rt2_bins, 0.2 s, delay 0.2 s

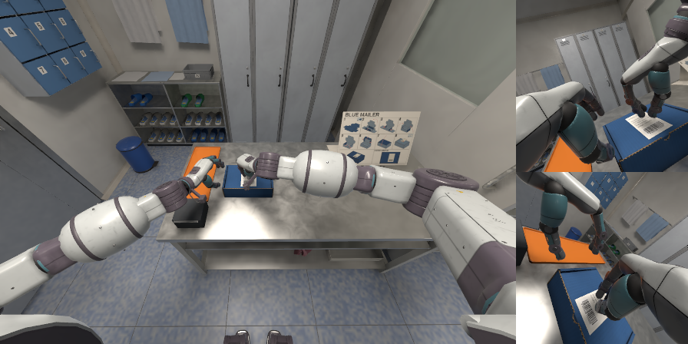R 654 49 929, 25 0 -97, 77 61 20, 4, tips 21 46 153, 30 70 155, 6 70 154. L 638 177 950, 46 -34 -82, -85 10 -52, 65, tips 21 -14 153, 30 -100 155, 6 -100 155. Base. Head 0 48. Camera 125 0 1533, 67 0 -74, 0 -100 0

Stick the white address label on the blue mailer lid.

0 112 129 119 145 107 107 247 128 128 128 128 128 128 128 128 128 119 137 132 140 131 105 46 128 133 128 128 122 128 128 122 128 128 128 128 128 128
